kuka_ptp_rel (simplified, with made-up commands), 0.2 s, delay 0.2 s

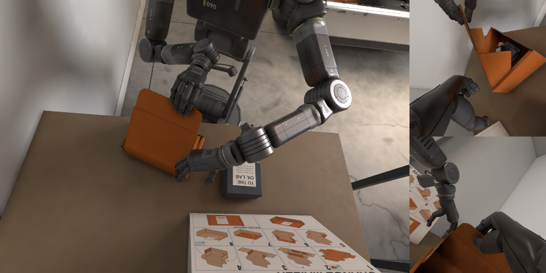R joints 32 4 -61 119 -50 -75 49, 472 50 1011, 83 1 -55, 55 11 83, 0, tips 15 46 123, 21 59 125, 4 58 125, -13 57 121, -28 58 109. L joints 72 39 -64 79 89 -55 -63, 620 151 931, 46 0 -89, -8 100 -4, 60, tips 15 -9 124, 21 -84 125, 4 -84 125, -12 -85 122, -28 -87 110. Torso joints 277. Base. Camera 781 181 1570, -42 -8 -90, -39 91 10

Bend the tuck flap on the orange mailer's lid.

R: PTP_REL {A1 0.01, A2 -0.10, A3 -0.07, A4 0.01, A5 -0.08, A6 -0.08, A7 -0.08}
L: PTP_REL {A1 -0.57, A2 -4.32, A3 -1.22, A4 -2.29, A5 -1.68, A6 1.68, A7 1.89}
L: GRIP(60.2)
